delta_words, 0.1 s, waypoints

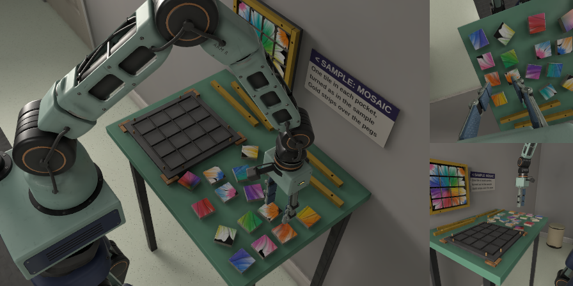R 157 943 618, -1 100 1, -55 -1 83, 55. Base. Camera 1035, 0 75 66, 100 0 0

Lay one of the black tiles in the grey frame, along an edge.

R right 23 down 44 near 26 tipright 1 B500500500
